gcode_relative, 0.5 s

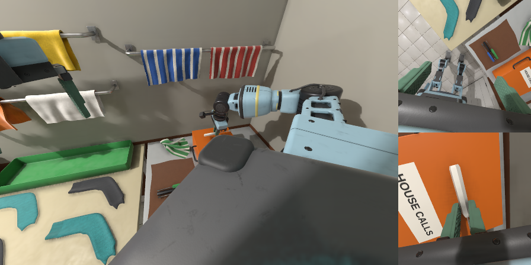R 357 -582 946, 16 -17 -97, 75 -62 23, 15. L 427 -61 1279, 0 0 -100, 0 -100 0, 110. Base. Head -54 40. Camera 105 -69 1417, 45 -62 -64, -81 -58 0

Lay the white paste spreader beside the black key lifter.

T1 G91 G1 X23.6 Y108.3 Z0.2 A3.1 B3.1 C0.4 S7.9
